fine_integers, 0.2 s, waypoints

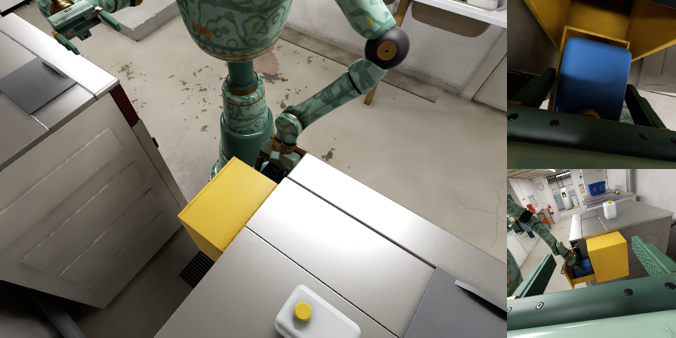R 401 -106 1329, 9 99 -7, 100 -9 -1, 110. L 302 358 944, 50 1 -86, 0 -100 -1, 98. Camera 680 640 1774, -39 -36 -85, -61 79 -5
40084,-10606,132943,-13340,-12072,-12345,11000,30191,35830,94401,-30219,-2,-8171,9797

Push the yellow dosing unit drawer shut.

40042,-10611,132995,-13340,-12073,-12345,11000,29699,35767,102291,-30225,-132,-8175,8697
